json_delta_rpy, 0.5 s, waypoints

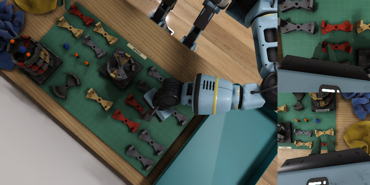R 481 -289 160, 42 9 -90, 20 -98 0, 18. L 593 206 47, 42 -10 -90, -24 -97 0, 18. Base. Camera 689 250 1080, -14 -12 -98, -63 77 -1

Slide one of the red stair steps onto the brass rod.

{"left": {"position": {"x": 4.9, "y": -1.2, "z": -12.6}, "rotation": {"roll": -0.2, "pitch": 0.1, "yaw": -0.1}}, "base": {"forward": -0.2, "left": -0.1, "turn_left": 0.0}}
